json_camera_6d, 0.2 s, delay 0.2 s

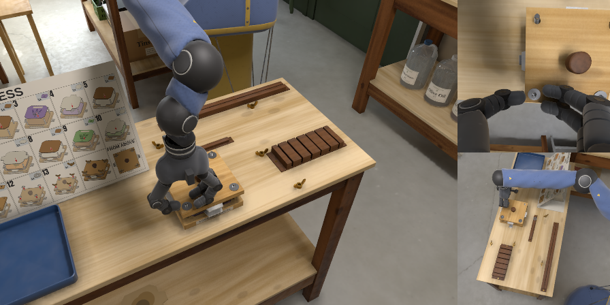R -98 120 873, -2 71 70, 90 -30 32, 26, tips 0 -25 159, 15 24 160, -15 23 160. Base. Camera 1626, 0 -71 -70
{"arm": {"position": [-0.098, 0.120, 0.873], "rotation": [-0.439, -0.637, 0.634, 0.898, -0.297, 0.323], "gripper": 0.026, "thumb": [0.000, -0.025, 0.159], "index": [0.015, 0.024, 0.160], "middle": [-0.015, 0.023, 0.160]}, "base": [0.000, 0.000, 0.000]}

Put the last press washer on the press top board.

{"arm": {"position": [-0.104, 0.066, 0.865], "rotation": [-0.439, -0.637, 0.634, 0.898, -0.297, 0.323], "gripper": 0.027, "thumb": [0.000, -0.025, 0.159], "index": [0.015, 0.024, 0.160], "middle": [-0.015, 0.024, 0.160]}, "base": [0.000, 0.000, 0.000]}
